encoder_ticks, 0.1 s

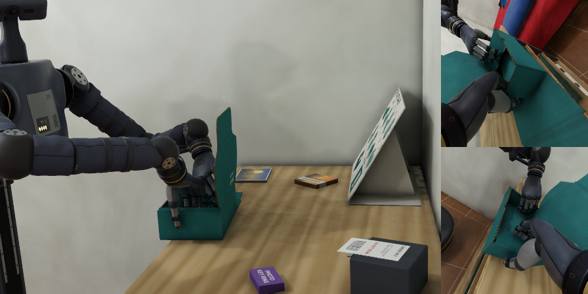R joints 77 44 -90 92 110 -50 -48, 520 -101 52, 0 7 -100, 9 99 7, 61, tips 15 11 125, 21 86 125, 4 89 125, -12 85 121, -28 86 110. L joints 33 33 -37 104 61 -66 -57, 542 105 24, 43 0 -90, -3 100 -2, 0, tips 12 -42 124, 20 -54 126, 4 -53 124, -13 -52 121, -29 -51 109. Torso joints 666. Base. Camera 975 -1390 510, -26 94 -21, 97 25 -6
2921,2547,1023,3099,3305,1476,1498,61,15,11,125,21,86,125,4,89,125,-12,85,121,-28,86,110,2422,2425,1625,3228,2743,1296,1402,0,12,-42,124,20,-54,126,4,-53,124,-13,-52,121,-29,-51,109,666,0,0,2048

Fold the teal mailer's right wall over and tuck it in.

2927,2522,1014,3065,3292,1458,1495,60,15,12,124,21,86,125,4,88,126,-13,84,121,-28,86,109,2418,2419,1617,3198,2746,1299,1387,0,21,-82,100,19,-30,114,5,-44,119,-12,-48,119,-27,-49,108,664,0,0,2048
